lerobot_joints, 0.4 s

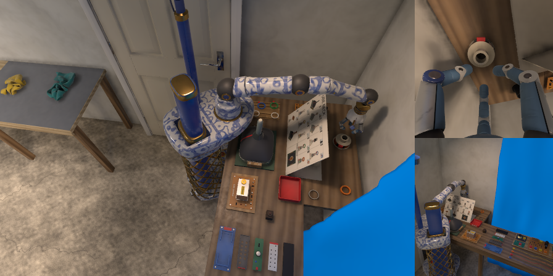R joints 39 73 8 35 -8 71 -125, 586 -392 150, 2 -1 -100, -1 100 -1, 40, tips 0 -31 145, 23 13 144, -23 13 144. Torso joints 588. Base. Camera -383 -781 1366, 19 50 -84, 88 -47 -8
{"j1.pos": 39.2, "j2.pos": 72.5, "j3.pos": 8.2, "j4.pos": 35.3, "j5.pos": -8.0, "j6.pos": 71.4, "j7.pos": -124.9, "grip.pos": 28, "thumb_x.pos": 0.0, "thumb_y.pos": -31.1, "thumb_z.pos": 144.8, "index_x.pos": 22.8, "index_y.pos": 13.3, "index_z.pos": 144.2, "middle_x.pos": -22.7, "middle_y.pos": 13.3, "middle_z.pos": 144.3, "t1.pos": 587.8, "forward.pos": 0.0, "left.pos": 0.0, "turn_left.pos": 0.0}

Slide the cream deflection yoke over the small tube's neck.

{"j1.pos": 38.8, "j2.pos": 78.3, "j3.pos": 8.0, "j4.pos": 33.0, "j5.pos": -8.5, "j6.pos": 67.0, "j7.pos": -125.2, "grip.pos": 41, "thumb_x.pos": 0.0, "thumb_y.pos": -37.4, "thumb_z.pos": 147.0, "index_x.pos": 31.7, "index_y.pos": 18.4, "index_z.pos": 147.0, "middle_x.pos": -32.5, "middle_y.pos": 18.4, "middle_z.pos": 146.9, "t1.pos": 587.9, "forward.pos": -0.1, "left.pos": 0.0, "turn_left.pos": 0.0}
